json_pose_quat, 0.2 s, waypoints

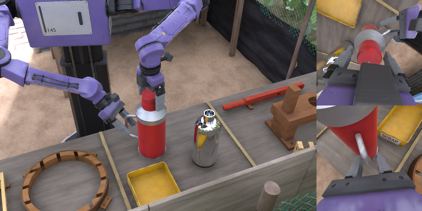R 450 237 111, 34 66 -67, 89 -46 0, 42. L 476 322 276, 0 0 -100, -85 -53 0, 94. Camera 1413 299 1110, -73 4 -68, 6 100 -1
{"right": {"position": [0.450, 0.237, 0.111], "rotation": [0.210, -0.782, -0.473, -0.347], "gripper": 0.042}, "left": {"position": [0.476, 0.322, 0.276], "rotation": [0.001, 0.876, -0.483, 0.001], "gripper": 0.094}}

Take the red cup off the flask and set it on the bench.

{"right": {"position": [0.452, 0.239, 0.109], "rotation": [0.207, -0.785, -0.468, -0.349]}, "left": {"position": [0.476, 0.321, 0.273], "rotation": [0.001, 0.876, -0.483, 0.002]}}
